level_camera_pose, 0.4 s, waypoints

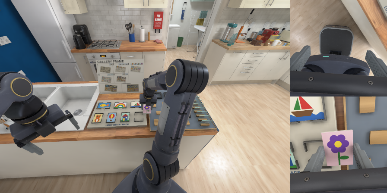R 13 571 502, -6 100 5, 100 6 4, 55. L -308 363 180, 0 100 0, 64 0 77, 110. Base. Head -50 42. Camera 645, 0 67 74, 100 0 0
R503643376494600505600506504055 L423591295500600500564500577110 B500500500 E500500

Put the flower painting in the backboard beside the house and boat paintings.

R489647367491599506599509505045
